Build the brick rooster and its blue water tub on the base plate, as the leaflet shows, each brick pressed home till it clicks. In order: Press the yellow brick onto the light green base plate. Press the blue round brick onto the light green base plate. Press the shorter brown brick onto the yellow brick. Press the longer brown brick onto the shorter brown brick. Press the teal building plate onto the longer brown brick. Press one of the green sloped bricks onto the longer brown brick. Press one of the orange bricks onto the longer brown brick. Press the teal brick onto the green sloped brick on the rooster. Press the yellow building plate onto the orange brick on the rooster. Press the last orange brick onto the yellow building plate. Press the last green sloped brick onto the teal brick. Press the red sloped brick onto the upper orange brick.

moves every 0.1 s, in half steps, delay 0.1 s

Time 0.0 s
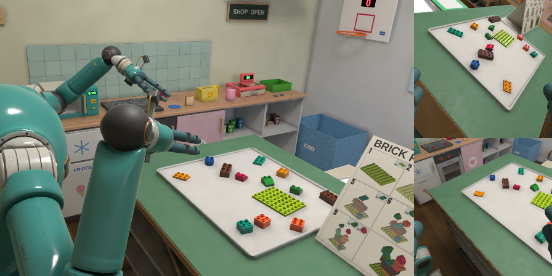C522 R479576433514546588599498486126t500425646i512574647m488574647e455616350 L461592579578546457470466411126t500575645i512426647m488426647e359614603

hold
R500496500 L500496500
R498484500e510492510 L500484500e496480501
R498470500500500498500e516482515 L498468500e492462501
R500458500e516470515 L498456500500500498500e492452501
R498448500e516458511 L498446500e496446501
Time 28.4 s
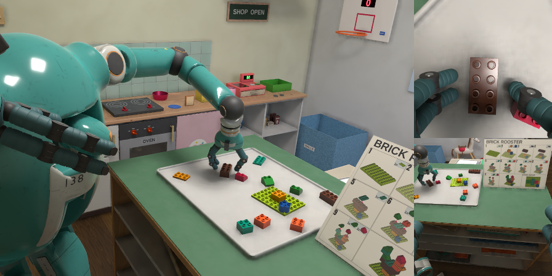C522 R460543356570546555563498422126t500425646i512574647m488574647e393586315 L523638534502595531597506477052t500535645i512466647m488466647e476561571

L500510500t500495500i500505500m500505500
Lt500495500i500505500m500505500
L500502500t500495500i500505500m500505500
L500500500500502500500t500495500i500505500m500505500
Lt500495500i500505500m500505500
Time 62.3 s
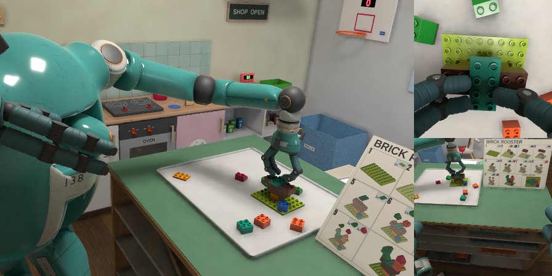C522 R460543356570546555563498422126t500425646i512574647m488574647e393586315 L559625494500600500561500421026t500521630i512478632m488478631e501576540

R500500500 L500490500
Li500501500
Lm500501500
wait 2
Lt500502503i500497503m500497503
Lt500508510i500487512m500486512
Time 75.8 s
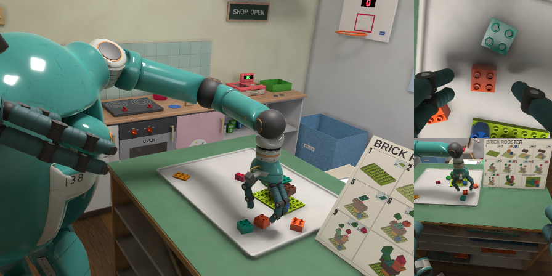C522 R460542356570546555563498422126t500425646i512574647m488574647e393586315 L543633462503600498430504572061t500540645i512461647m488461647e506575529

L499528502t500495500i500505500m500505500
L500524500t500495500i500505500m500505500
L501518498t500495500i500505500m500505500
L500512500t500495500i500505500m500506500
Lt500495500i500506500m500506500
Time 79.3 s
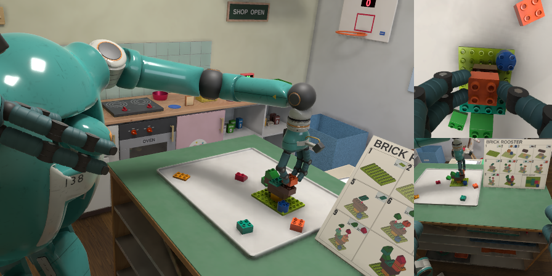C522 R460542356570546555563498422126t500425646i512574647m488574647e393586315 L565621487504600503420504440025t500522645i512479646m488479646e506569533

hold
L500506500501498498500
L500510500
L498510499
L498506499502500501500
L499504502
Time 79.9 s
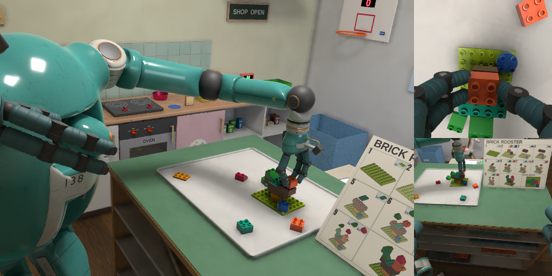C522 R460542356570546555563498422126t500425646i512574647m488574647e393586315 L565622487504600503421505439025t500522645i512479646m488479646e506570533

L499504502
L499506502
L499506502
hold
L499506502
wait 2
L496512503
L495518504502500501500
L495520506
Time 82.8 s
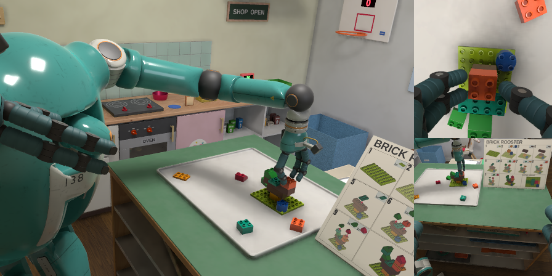C522 R460542356570546555563498422126t500425646i512574647m488574647e393586315 L564620487504600504421506440035t500527645i512474647m488474647e506570534

L437488447477514484500
L418508433469520477500
L411530429464522474500e449548559
L415544429461522475500t500501500
L425550436464520479500
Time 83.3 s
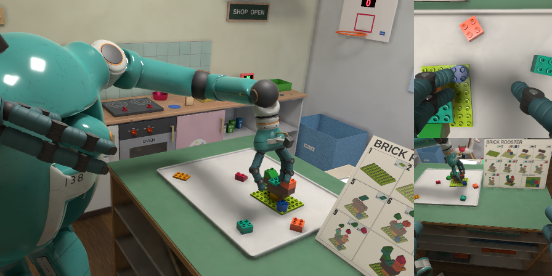C522 R460542356570546555563498423126t500425646i512574647m488574647e393586315 L547619472521596481414509450061t500539646i512461647m488461647e497575546

L437546447469516482500
L451544459475512487500
L464540470482510491500
L481528481489506494500
L489520490
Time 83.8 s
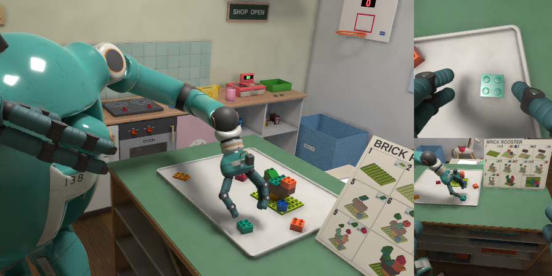C522 R460542356570546555563498422126t500425646i512574647m488574647e393586315 L532631458530583454409511459061t500540646i512461647m488461647e485588554

hold
L498504499
hold
hold
L502512501t500495500i500505500m500505500
L504524502
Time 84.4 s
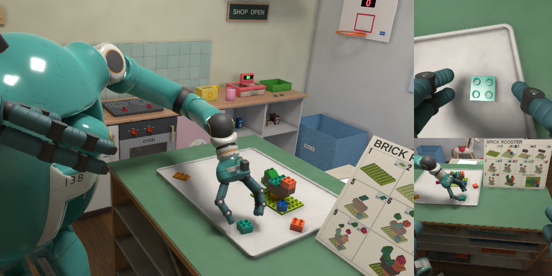C522 R460542356570546555563498422126t500425646i512574647m488574647e393586315 L531633457531582452409511460061t500540646i512461647m488461647e484590554

L501528503t500495500i500505500m500505500
L501526503500502500500t500495500i500505500m500505500
L500518500t500495500i500505500m500505500
L500510500t500495500i500505500m500505500
L500506500t500495500i500505500m500506500
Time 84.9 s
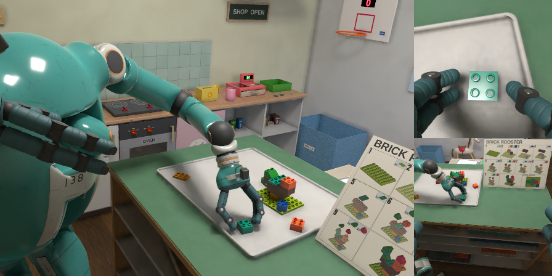C522 R460542356570546555563498422126t500425646i512574647m488574647e393586315 L531639457530582452409511461047t500533646i512468647m488468647e483592554

Lt500494500i500505500m500506500
Lt500494500i500505500m500506500
Lt500494500i500505500m500506500
Lt500494500i500505500m500506500
Lt500494500i500505500m500506500
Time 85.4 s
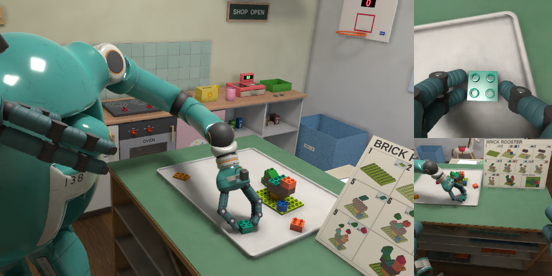C522 R460542356570546555563498422126t500425646i512574647m488574647e393586315 L531640457530582452409511461032t500524646i512475647m488475647e482592554

Lt500499500i500502500m500506500
L500502500t500494498i500505499m500506498
L500500500t500483493i500513496m500514495
L501486503t500472487i500521492m500522491
L505468512500498500500t500473487i500521492
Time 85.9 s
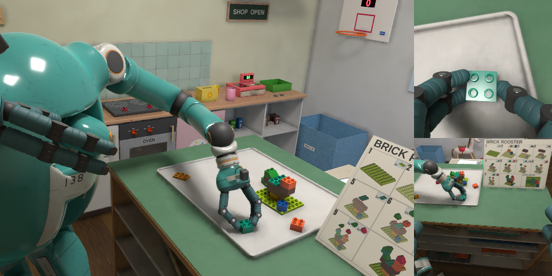C522 R460543356570546555563498422126t500425646i512574647m488574647e393586315 L531640457530582452409511461025t500521645i512479647m488478647e482592554

L514452530500494500500t500480491i500515494m500517494
L521446551500492500500
L530440576498488499500
L537436593499484497500i500515495
L543440605499482497500
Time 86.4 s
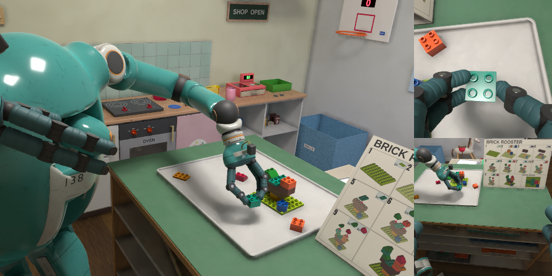C522 R460542356570546555563498422126t500425646i512574647m488574647e393586315 L537626471534582454412511454024t500520645i512479646m488478647e481581562

L545448609499484497500
L543462601499486497500e462436539
L539472590501486498500
L530488572501488498500
L524498558501492498500
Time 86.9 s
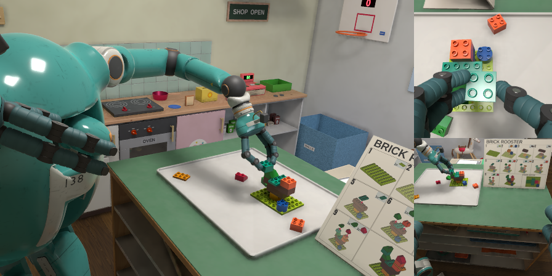C522 R460542356570546555563498422126t500425646i512574647m488574647e393586315 L548614498543581459420513442024t500520645i512479646m488478647e471562574

L514512539
L510512521
L505508507
L501504503
hold
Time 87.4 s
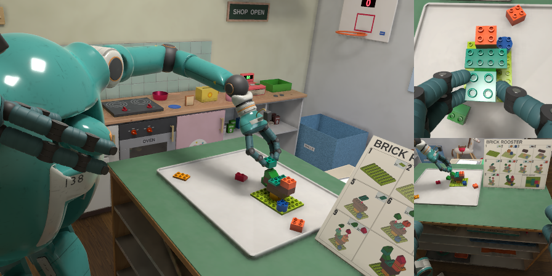C522 R460542356570546555563498422126t500425646i512574647m488574647e393586315 L551616505544581460421513440024t500520645i512479646m488478647e468559576

hold
L500504500498498495500
L499510502497496492500
L497508501498498495500
L500504500
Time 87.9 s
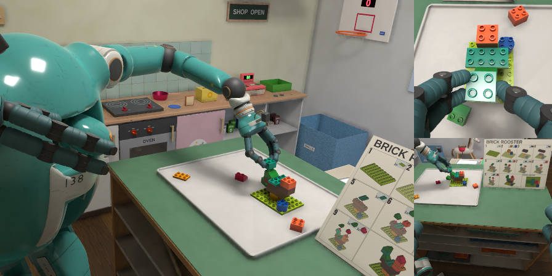C522 R460542356570546555563498422126t500425646i512574647m488574647e393586315 L551618506547579460423515439024t500520645i512479646m488478647e467560576

L500502500
L500504500
L500504500
L500504500
L500504500
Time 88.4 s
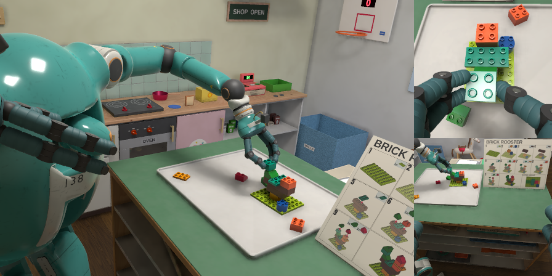C522 R460542356570546555563498422126t500425646i512574647m488574647e393586315 L551618505548578460423516439024t500520645i512479646m488478647e467560577

L500504500
L500504500
Lt500478491i500518494m500520493
Lt500475488i500520492m500522491
Lt500473486i500522491m500524490
hold
L501506498502500501500t500473487
L501510498503500504500
L501512498502500505500
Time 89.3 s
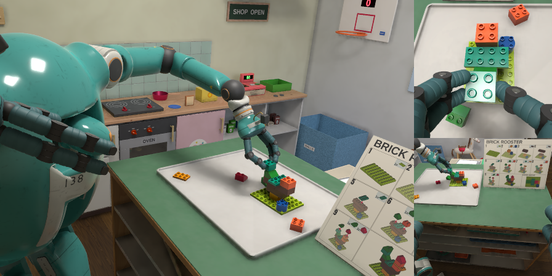C522 R460542356570546555563498422126t500425646i512574647m488574647e393586315 L551619505548578460423516439024t500519645i512479646m488478647e467561576

L501510498
L499510497503500499500
L498510499506500497500
L498506499
L499504502499500502500
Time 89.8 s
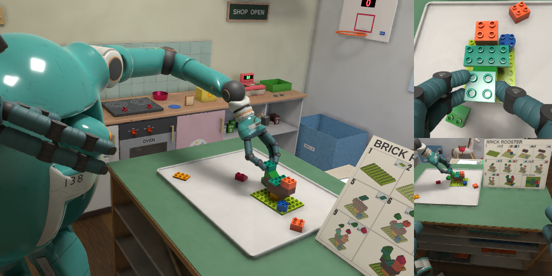C522 R460542356570546555563498422126t500425646i512574647m488574647e393586315 L551619505548579462423518439024t500519644i512479646m488478647e468562576

L499502502
L499502502498500504500
hold
hold
L500500500t500480491i500517494m500519493
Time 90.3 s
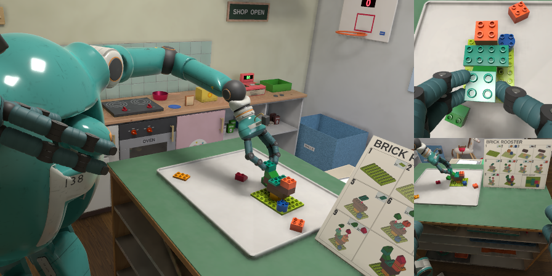C522 R460542356570546555563498422126t500425646i512574647m488574647e393586315 L551619505546580461422515439024t500519644i512479646m488478647e468561576

Lt500493497i500506498m500507498
L500498500t500501500i500499500m500499500
L500496500t500502500i500498500m500498500
L500484500t500502500i500497500m500497500
L500470500t500503500i500496500m500496500
L500470500t500513500i500488500m500489499
L500480500t500515500i500487500m500488499
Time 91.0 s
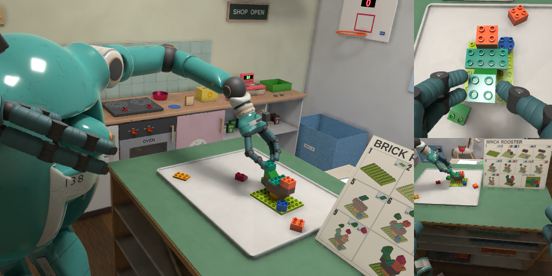C522 R460542356570546555563498422126t500425646i512574647m488574647e393586315 L551616505546580461422515439031t500523645i512476646m488474647e468559576

Lt500512500
L500498500m500495500
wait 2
Lt500501501
Lt500506503i500494502m500495502
Lt500515504i500483503m500483503
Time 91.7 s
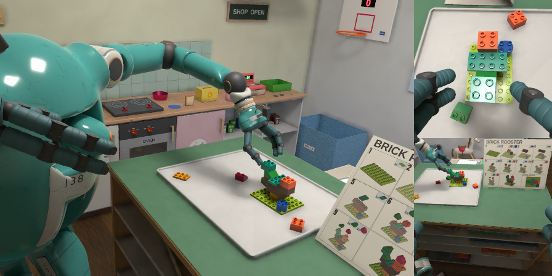C522 R460542356570546555563498422126t500425646i512574647m488574647e393586315 L551613505546580461422515439058t500538645i512463646m488462646e468557576

Lt500525502i500471502m500474502
Lt500529498i500471499m500474499
Lt500520497i500480497m500480497
Lt500512497i500490497m500488497
Lt500507498
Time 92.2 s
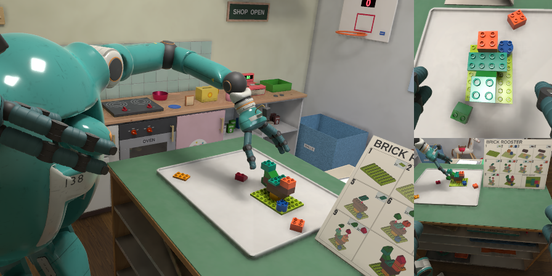C522 R460542356570546555563498422126t500425646i512574647m488574647e393586315 L551613505546580461422515439121t500569647i512430648m488432648e468557576

Lt500504499
Li500499500m500499500
L498500499t500494500i500505500m500505500
L492500503502492501500t500487500i500513500m500512500
L484500505502482501500t500488500m500512500
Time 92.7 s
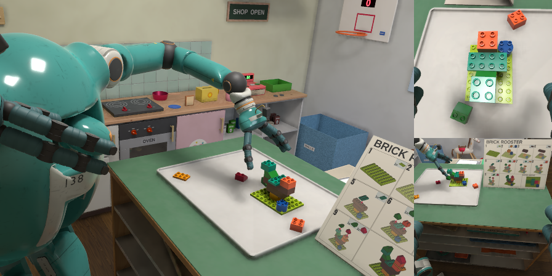C522 R460542356570546555563498422126t500425646i512574647m488574647e393586315 L551613505546580461422515439126t500574645i512427647m488427647e468557576

L475500505503472504500t500490500i500511500m500511500
L470500505503462506500t500493500i500512500m500511500
L468500506504452509500t500494500i500512500m500511500
L462502508503442511500t500495500i500512500m500511500
L462502508501436512500t500494500i500512496m500511498
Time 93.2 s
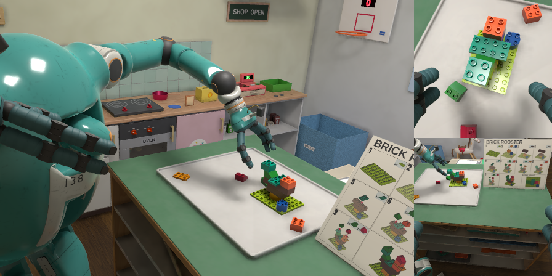C522 R460542356570546555563498422126t500425646i512574647m488574647e393586315 L544613507552583479443515419094t500558646i512448647m488446647e467554577

L461504509501436512500t500493500i500512491m500512493
L462506508501436512500t500491500i500513485m500512488
L462506508498436512500t500491498i500510488m500512486
L461508509496436512500t500491494i500503493m500504493
L463510510496436512500t500491490i500502497m500503495
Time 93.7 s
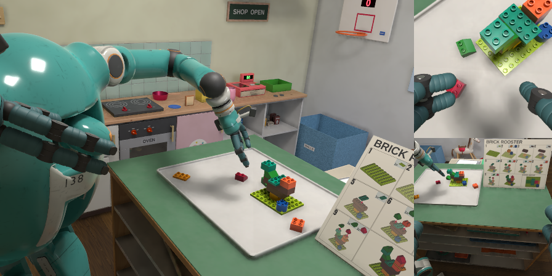C522 R460542356570546555563498422126t500425646i512574647m488574647e393586315 L534614510546588508497511401063t500547645i512468633m488466636e474564572

L463510510496436512500t500490487i500501499m500502498e526526475
L463510510494438511500t500490493m500501499e523498482
L465512511493436510500t500491500i500507498m500506497e520470492
L465514511491436509500t500502502i500501500m500501500e515460497
L465512511490436506500t500500496i500499500e507468499
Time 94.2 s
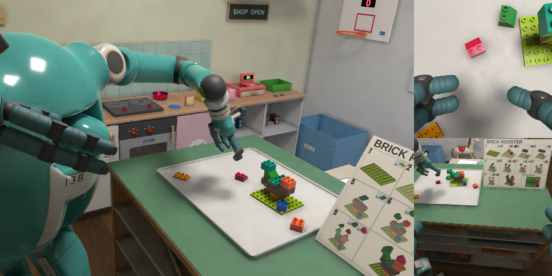C522 R460543356570546555563498422126t500425646i512574647m488574647e393586315 L523617513527593526552509415044t500532634i512471630m488470631e480566567

L465514511490436506500t500499497i500501500m500501500e496500503
L465516511488436505500t500492496i500506498m500506498e488518505
L466516509488436505500t500500498i500499500m500499500
L465516511489438503500
L467516512488438501500
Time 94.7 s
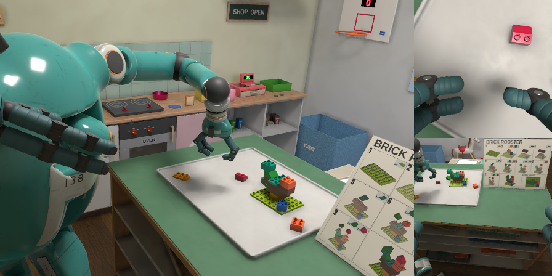C522 R460542356570546555563498422126t500425646i512574647m488574647e393586315 L513621516506596526591506458037t500528630i512474629m488474629e479565568

L467518512488436498500
L466520509489436499500
L465520511490438497500
L467520512489438494500
L467520512489436494500
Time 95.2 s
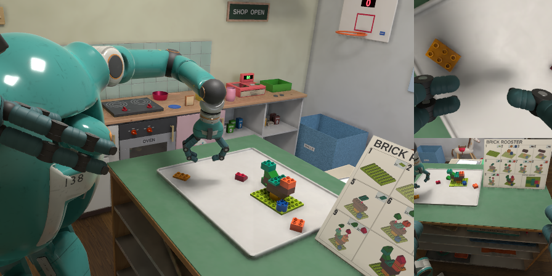C522 R460542356570546555563498422126t500425646i512574647m488574647e393586315 L503626518494599516599503515044t500532630i512470630m488470631e471562574

L466522509489436494500
L466522509490436493500e450490524
L468522510493438492500
L470522509495444493500
L473522509495452493500
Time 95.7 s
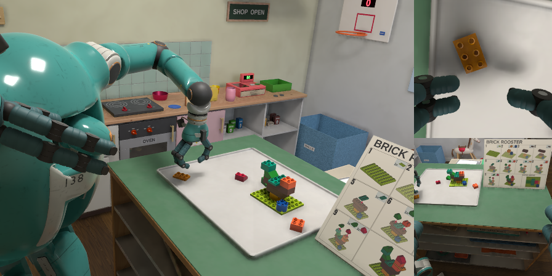C522 R460542356570546555563498422126t500425646i512574647m488574647e393586315 L494632521496600504573501568044t500532630i512470630m488470631e458559581

L476524508497460494500
L478528507498470495500
L487526503499482497500
L493522501
hold
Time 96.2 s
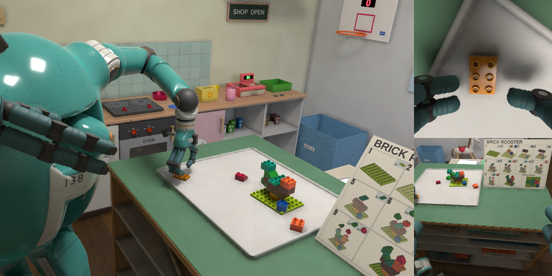C522 R460542356570546555563498422126t500425646i512574647m488574647e393586315 L488639523500600500547500588044t500532630i512470630m488470631e448564583

L500504500500500500500
hold
hold
L501508503t500496500i500503501m500503500
L503514504500502500500t500495499i500502500m500503499
L503516504t500496500i500503500m500503500
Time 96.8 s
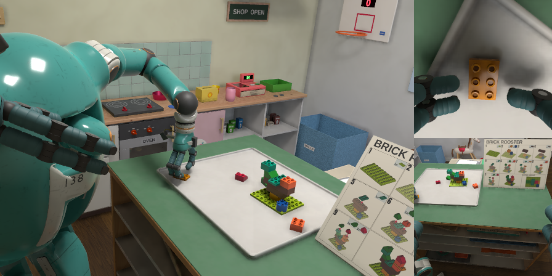C522 R460542356570546555563498422126t500425646i512574647m488574647e393586315 L488641523500600500546500589043t500531630i512471630m488471631e447566583

L502514501t500496499i500503499m500503499
L500512500t500493497i500506498m500506498
L500508500t500500499i500501500m500501500
L500506500t500503501i500499501m500499501
Lt500504502
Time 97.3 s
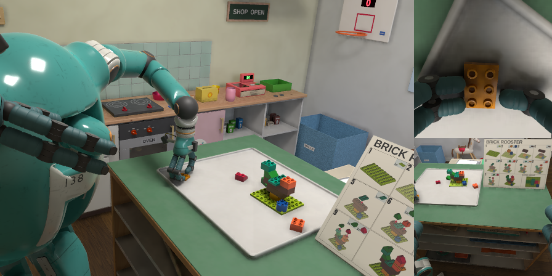C522 R460542356570546555563498422126t500425646i512574647m488574647e393586315 L489645523500600500547500588030t500523627i512476629m488476629e447568583

L500502500
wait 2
Lt500493500i500505500m500505500
hold
L500502500
Lt500502500i500500501m500500501
